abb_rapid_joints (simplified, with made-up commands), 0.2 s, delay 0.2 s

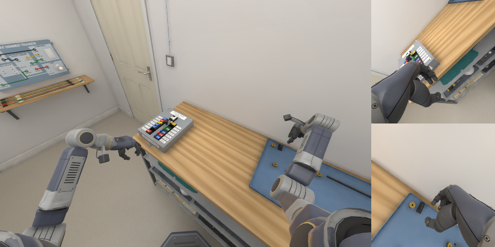R joints 44 50 0 61 3 -74 -5, 536 -607 140, 0 0 -100, 78 -63 0, 21, tips 15 21 124, 16 71 125, 6 43 74, -10 40 66, -21 39 59. L joints 63 42 -59 98 65 -88 -37, 472 244 136, 0 0 -100, -62 78 0, 29, tips 15 -25 125, 24 -69 126, 6 -69 125, -10 -41 66, -21 -39 59. Torso joints 656. Base. Head -3 43. Camera 118 -1 672, 73 -4 -68, -5 -100 0
T_ROB_R: MoveAbsJ [43.7,50.4,0.0,61.0,2.9,-74.5,-4.5], v10, fine, tool0;
T_ROB_R: g_MoveTo 20.9;
T_ROB_R: Set_thumb [14.8,21.4,124.0];
T_ROB_R: Set_index [15.5,71.1,124.9];
T_ROB_R: Set_middle [6.1,43.5,74.0];
T_ROB_R: Set_ring [-10.0,40.2,66.0];
T_ROB_R: Set_little [-21.3,38.7,59.3];
T_ROB_L: MoveAbsJ [63.4,42.5,-59.4,98.3,64.5,-87.6,-37.4], v10, fine, tool0;
T_ROB_L: g_MoveTo 28.7;
T_ROB_L: Set_thumb [14.9,-25.1,124.5];
T_ROB_L: Set_index [24.1,-69.0,125.8];
T_ROB_L: Set_middle [5.8,-68.5,125.3];
T_ROB_L: Set_ring [-10.0,-40.5,66.2];
T_ROB_L: Set_little [-21.1,-38.9,59.5];
Set_torso [655.8];
Set_base [0.0,0.0,0.0];
Set_head [-2.9,42.9];

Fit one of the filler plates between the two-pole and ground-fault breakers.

T_ROB_R: MoveAbsJ [43.9,50.4,0.0,61.0,2.9,-74.4,-4.6], v20, fine, tool0;
T_ROB_R: g_MoveTo 20.7;
T_ROB_R: Set_thumb [14.9,21.5,124.0];
T_ROB_R: Set_index [15.4,71.3,124.9];
T_ROB_R: Set_middle [5.9,43.4,74.2];
T_ROB_R: Set_ring [-10.1,40.3,66.1];
T_ROB_R: Set_little [-21.1,38.6,59.3];
T_ROB_L: MoveAbsJ [63.4,42.4,-59.5,98.5,64.5,-87.6,-37.4], v20, fine, tool0;
T_ROB_L: g_MoveTo 28.8;
T_ROB_L: Set_thumb [15.4,-24.4,124.4];
T_ROB_L: Set_middle [5.4,-68.9,125.4];
T_ROB_L: Set_little [-20.8,-39.0,59.6];
Set_base [-0.2,-0.4,0.0];
